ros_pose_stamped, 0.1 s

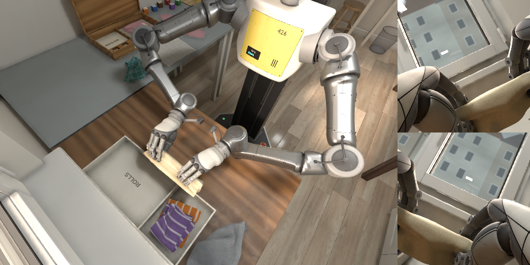R 714 -49 115, 68 24 -70, 72 0 69, 9, tips 17 40 133, 25 65 135, 7 65 135, -11 61 132. L 714 66 114, 67 -24 -70, -72 0 -69, 8, tips 17 -40 133, 25 -65 135, 6 -63 134, -11 -63 131. Base. Camera 905 241 774, -46 -32 -83, -64 77 6
right_pose: {position: {x: 0.7143, y: -0.0490, z: 0.1148}, orientation: {x: 0.621, y: 0.681, z: 0.342, w: 0.184}}
right_gripper: {position: 0.0091}
right_thumb: {thumb_x: 0.0169, thumb_y: 0.0398, thumb_z: 0.1332}
right_index: {index_x: 0.0247, index_y: 0.0650, index_z: 0.1354}
right_middle: {middle_x: 0.0067, middle_y: 0.0652, middle_z: 0.1350}
right_ring: {ring_x: -0.0113, ring_y: 0.0611, ring_z: 0.1317}
left_pose: {position: {x: 0.7139, y: 0.0664, z: 0.1137}, orientation: {x: -0.618, y: 0.684, z: -0.342, w: 0.182}}
left_gripper: {position: 0.0085}
left_thumb: {thumb_x: 0.0169, thumb_y: -0.0395, thumb_z: 0.1328}
left_index: {index_x: 0.0246, index_y: -0.0651, index_z: 0.1348}
left_middle: {middle_x: 0.0062, middle_y: -0.0633, middle_z: 0.1338}
left_ring: {ring_x: -0.0113, ring_y: -0.0629, ring_z: 0.1309}
base: {forward: 0.0000, left: 0.0000, turn_left: 0.000}

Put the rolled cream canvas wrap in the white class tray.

right_pose: {position: {x: 0.7143, y: -0.0492, z: 0.1149}, orientation: {x: 0.621, y: 0.681, z: 0.342, w: 0.183}}
right_gripper: {position: 0.0000}
right_thumb: {thumb_x: 0.0179, thumb_y: 0.0530, thumb_z: 0.1288}
right_index: {index_x: 0.0234, index_y: 0.0552, index_z: 0.1322}
right_middle: {middle_x: 0.0065, middle_y: 0.0605, middle_z: 0.1332}
right_ring: {ring_x: -0.0112, ring_y: 0.0594, ring_z: 0.1318}
left_pose: {position: {x: 0.7137, y: 0.0666, z: 0.1139}, orientation: {x: -0.617, y: 0.684, z: -0.342, w: 0.182}}
left_gripper: {position: 0.0000}
left_thumb: {thumb_x: 0.0179, thumb_y: -0.0516, thumb_z: 0.1287}
left_index: {index_x: 0.0236, index_y: -0.0569, index_z: 0.1322}
left_middle: {middle_x: 0.0061, middle_y: -0.0610, middle_z: 0.1330}
left_ring: {ring_x: -0.0114, ring_y: -0.0615, ring_z: 0.1300}
base: {forward: 0.0001, left: 0.0000, turn_left: 0.000}
